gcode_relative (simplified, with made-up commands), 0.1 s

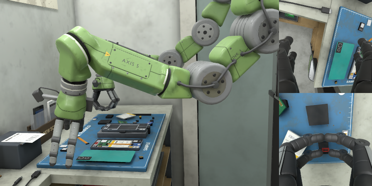R 579 -217 50, -3 12 -99, 100 -6 -4, 0, tips 18 -8 130, 18 5 130, -18 13 131, -18 -13 131. L 515 282 100, 29 -20 -94, 18 -95 26, 126, tips 18 74 147, 18 -74 147, -18 -74 147, -18 74 147. Base. Camera 195 910 349, 19 -96 -19, -98 -19 -5

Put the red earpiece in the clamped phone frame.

T1 G91 G1 X-4.4 Y17.4 Z-0.1 A-1.5 B-0.2 C-8.0 S0.0
T1 M100 (index) 0.0 1.0 -0.2
